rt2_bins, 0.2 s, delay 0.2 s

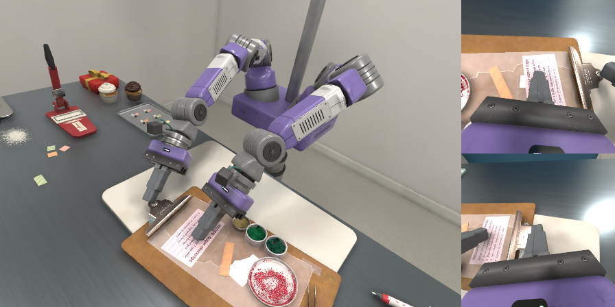R 757 104 52, 75 29 -59, 36 -93 0, 0. L 732 243 35, 71 -5 -71, -8 -100 0, 0. Camera 971 472 499, -64 -48 -60, -67 74 12

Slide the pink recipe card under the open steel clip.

0 128 128 128 128 128 128 255 128 128 128 128 128 128 255
